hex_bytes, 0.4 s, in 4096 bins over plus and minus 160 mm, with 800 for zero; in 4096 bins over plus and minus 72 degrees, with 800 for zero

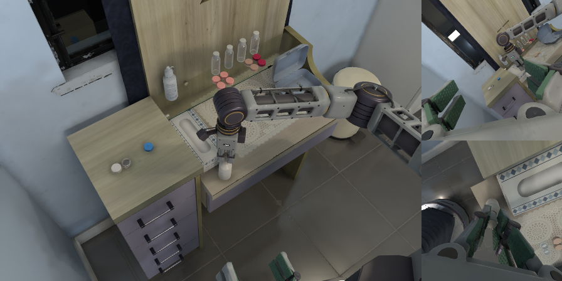R 52 956 572, 0 100 0, 12 0 99, 15. L 81 715 188, -34 9 94, 87 42 27, 112. Camera 1089, 0 84 55, 100 -1 0

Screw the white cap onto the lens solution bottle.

7F68038B6800800800F308038027FB800800800000
